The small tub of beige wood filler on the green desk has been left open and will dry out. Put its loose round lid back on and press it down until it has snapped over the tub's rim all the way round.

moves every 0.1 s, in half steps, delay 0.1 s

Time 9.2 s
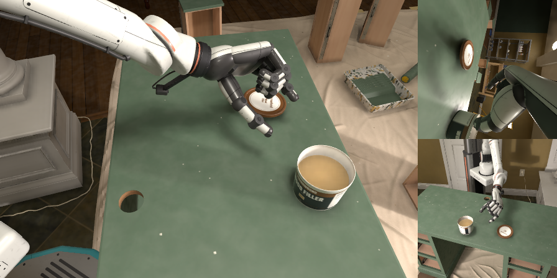C550 R531623372567557453558499582067t521506677i522627678m509562605r486557593l470555584e407519325

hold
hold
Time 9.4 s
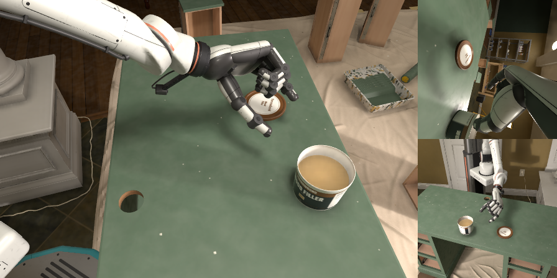C550 R531623372567557453558499582067t521506677i522627678m509562605r486557594l469556584e407519325

R501502502t500499500i500501500
R497506517500498500500t500494500i500507500
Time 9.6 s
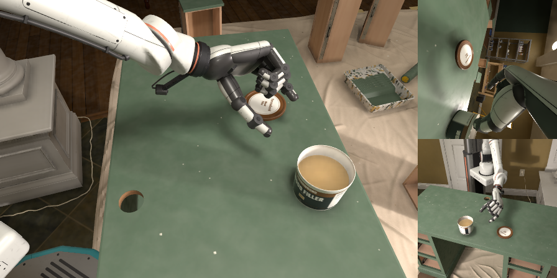C550 R531623372567557453558499582067t521506677i522627678m509562605r486557594l469556584e407519325

R493512539500494500500t500488500i500512500
R489518561500492500500t500485500i500510501
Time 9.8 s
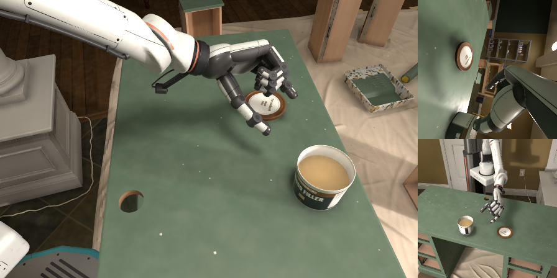C550 R530624377568557454556499583077t521500677i521634678m509562605r486557594l469556584e407520327

R485520574500492500500t500489500i500506501
R484522582500490500500i500505499
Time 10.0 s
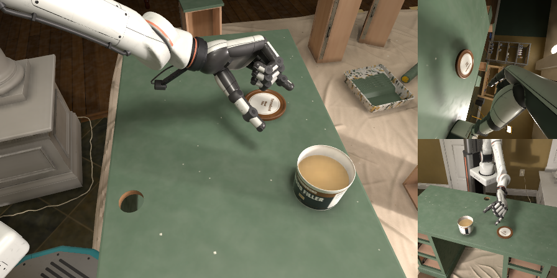C550 R529626385569557456554500584090t521490677i521640679m509562605r486557594l469556584e408522331

R484522582499488498500
R485522581501488497500
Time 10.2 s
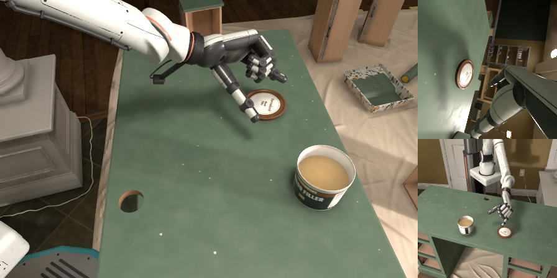C550 R527629397572556459549500587090t521489677i521639679m509562605r486557594l469556584e409525335

R486520578502490499500
R488516567502490499500
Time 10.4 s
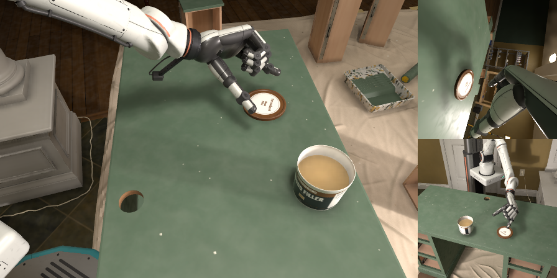C550 R526631404573556461547500588090t521489677i521639679m509562605r486557594l469556584e409528339

R490512548502492499500
R496508522
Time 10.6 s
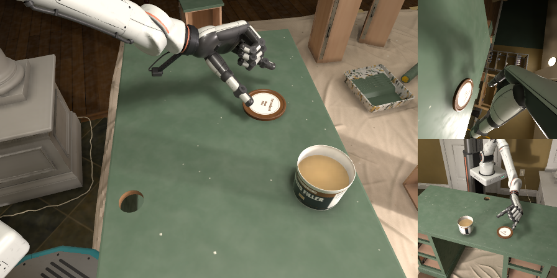C550 R524632409574555463545500589090t521489677i521639679m509562605r486557594l469556584e410530342

R500504507
hold
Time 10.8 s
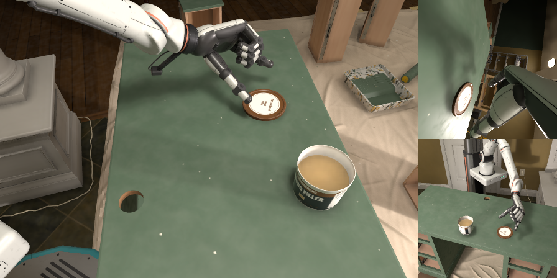C550 R524632411575555463544499590090t521489677i521639679m509562605r486557594l469556584e410530342

hold
hold
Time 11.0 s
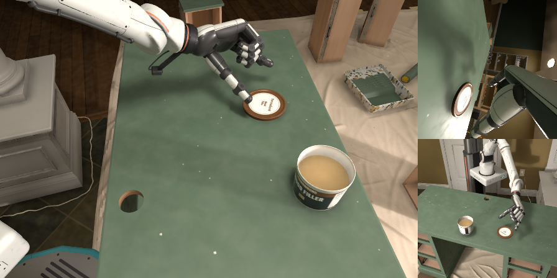C550 R524632411575556464544499590090t521489677i521639679m509562605r486557594l469556584e410530342

hold
R501502494
hold
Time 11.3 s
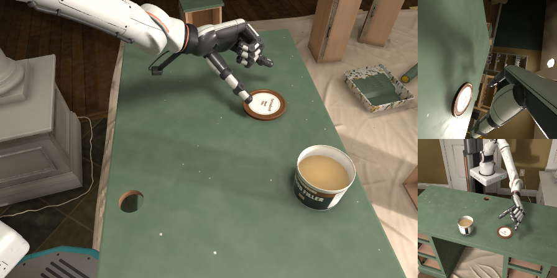C550 R524632411575556464544499590090t521489677i521639679m509562605r486557594l469556584e410530342

hold
hold
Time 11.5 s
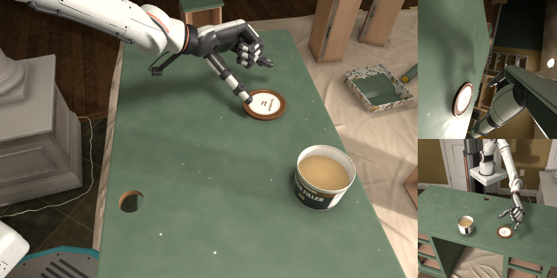C550 R524632410575556464544499590090t521489677i521639679m509562605r486557594l469556584e410530342

R510526493
R518552490
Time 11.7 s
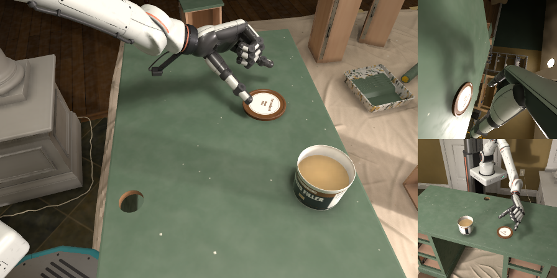C550 R525633410575556464544499590090t521489677i521639679m509562605r486557594l469556584e411531343

R519568489
R514566493500498500500
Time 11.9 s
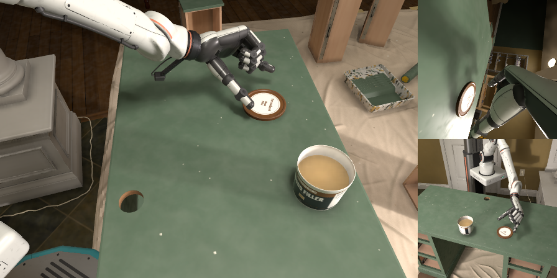C550 R527640409574556463545499590090t521489677i521639679m509562605r486557594l469556584e414535345

R508554494
R502540496
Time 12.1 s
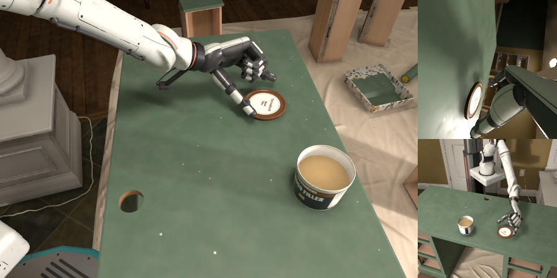C550 R528647409574556464544500590090t521489677i521639679m509562605r486557594l469556584e416538346

R501524497
R501514497
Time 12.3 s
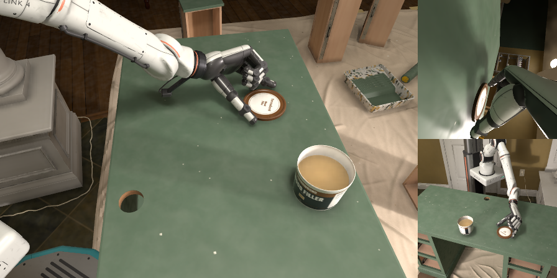C550 R528650409575556464544500590090t521489677i521639679m509562605r486557594l469556584e417539347

R501508497
R501506497i500506498
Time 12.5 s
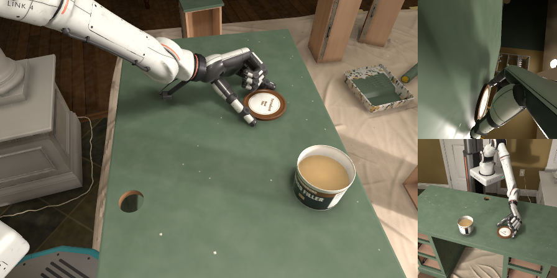C550 R528651409575556464544499590090t521489676i521639679m509562605r486557594l469556584e417540347

Rt501500500i501507498
Ri501508498
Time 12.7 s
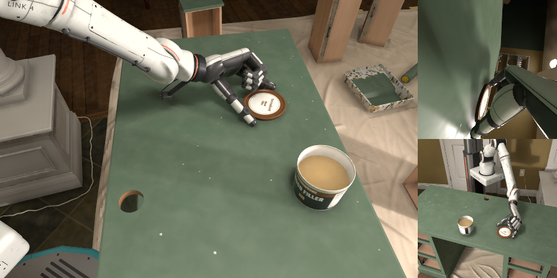C550 R528651409575556464544499590091t520489676i521639679m509562605r486557594l469556584e417540347

Rt501503500i501503498
Rt501508500i501494499
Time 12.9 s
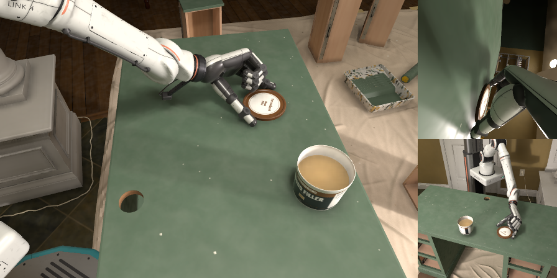C550 R528651409575556464544499590092t520489676i521643678m509562605r486557594l469556584e417540347

Rt501513500i501490500
Rt501512500i501490499
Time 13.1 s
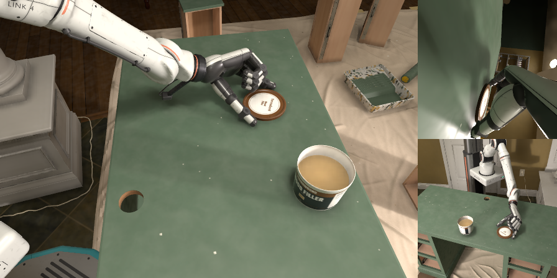C550 R528651409575556464544499590082t520496676i520637678m509562605r486557594l469556584e417540347

Rt501502500i501494500
Rt501504501i501494501m500500499r500500499
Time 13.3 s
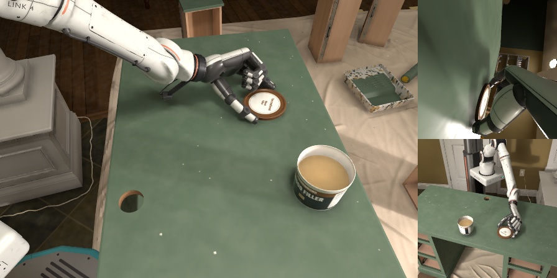C550 R528651409575556464544499590077t520500676i520635677m509562605r486557594l469556584e417540347

Rt501509501i501490502m500500496r500500496l501500497
Rt502513501i501489502m500499495l501501496
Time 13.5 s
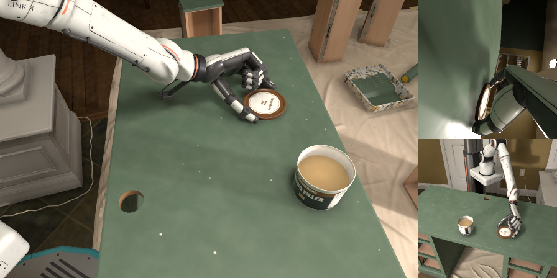C550 R528651409575556464544499590077t520499676i521633678m509562605r486557593l469556584e417540347

Rm500500495r500500496
R501498497t503513501i501488501m500500495r500500496l501501496
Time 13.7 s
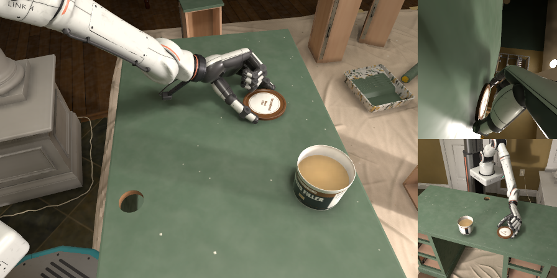C550 R528651409575556464544499590075t520501677i521633678m509561600r486557590l470557581e417540347

R501488497m500500496r500500496
R501470497t501513501m500500496r500501496l501501497
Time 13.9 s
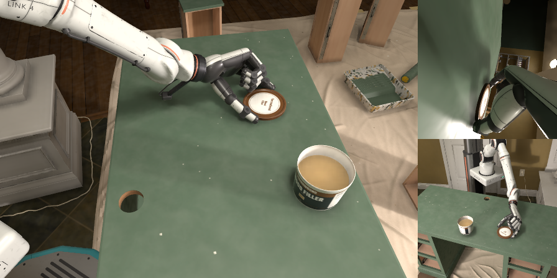C550 R528650409575556464544500590075t521501677i521633678m509562598r486557588l470557579e417539347

R502452496m500500496r500501496l500501497
R503430493
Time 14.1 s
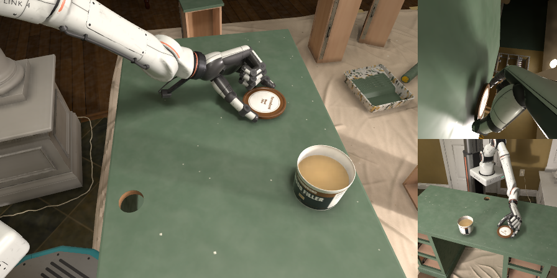C550 R528645409575556464544499590075t522501677i521633678m509562595r486558585l470558576e415536345

R505418487m500500496r499501496l500501497
R512416468501502502500
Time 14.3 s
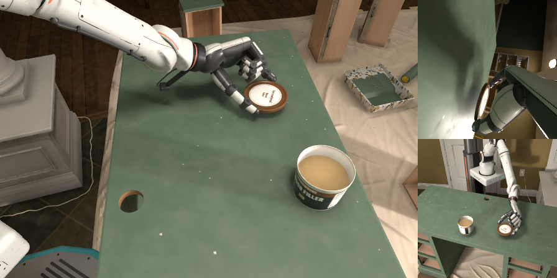C550 R528638408575556464543499590075t522501677i521633678m509562593r486558583l470558575e413532342

R520424445500504500500m500501497r499501497l500501497
R527448423500510500500m500502498r500502498
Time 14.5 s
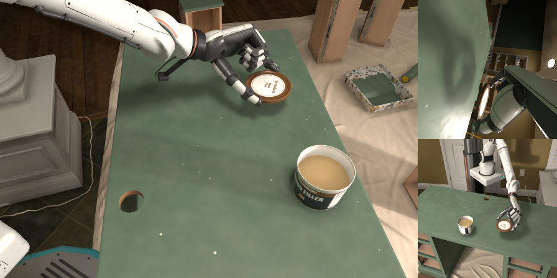C550 R530629404575556464544499590075t522501677i521633678m509562591r486558581l469559574e410527337

R532472412500516500500
R534490406500520500500
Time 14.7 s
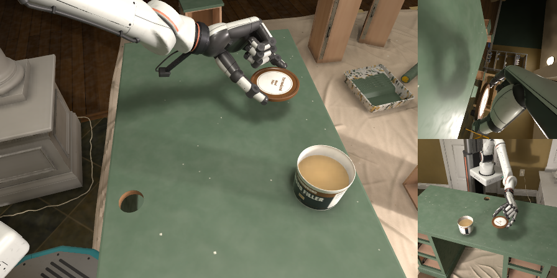C550 R533623392572556460549499587076t522501677i521633678m509564590r486560580l469559572e410524333

R534498406500520500500
R534504406498518501500
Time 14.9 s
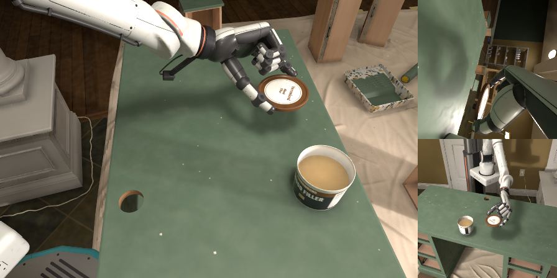C550 R536623385570556456554499584076t522501677i521633678m509564589r486560580l469559572e411524330

R534504406498518501500
R534504406500520500500
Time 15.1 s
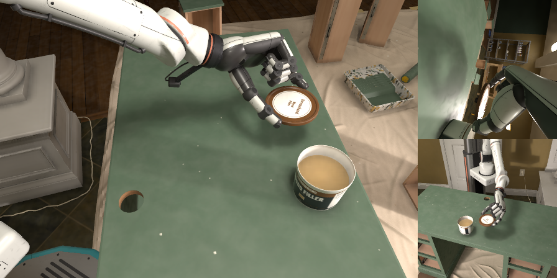C550 R539623374567556451559499581076t522501677i521633678m509564589r486560580l469559572e412523327

R535502403499520498500
R536504404499518498500
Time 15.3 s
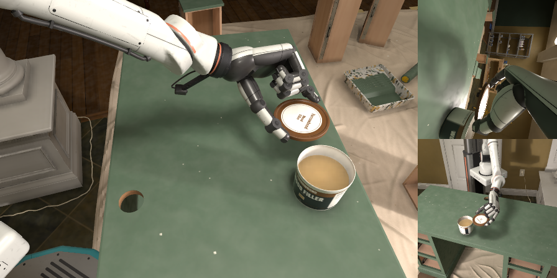C550 R543623363563556447565499576076t522501677i521633678m509564589r486560580l469559572e413523325

R532504410500516500500
R527510423498512501500
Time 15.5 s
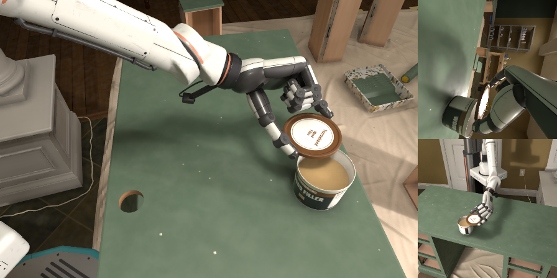C550 R547624350559556442571499571076t522501677i521633678m509564589r486560580l469559572e415523322

R520512445
R511512470499504498500
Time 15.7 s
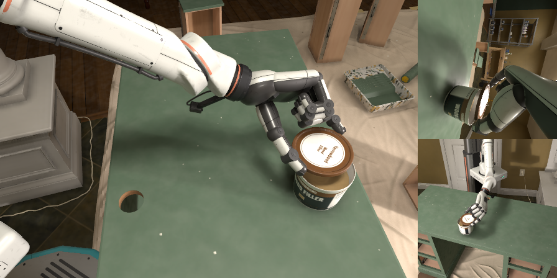C550 R549625344557556440572500569076t522501677i521633678m509564589r486560580l469559572e417524321

R505508489
R500506500500500500500
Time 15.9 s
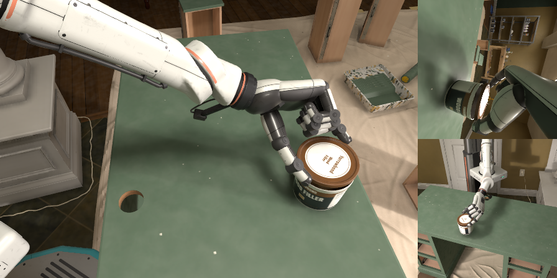C550 R549625343557556440573499568076t522501677i521633678m509564589r486560580l469559572e417524321

hold
hold
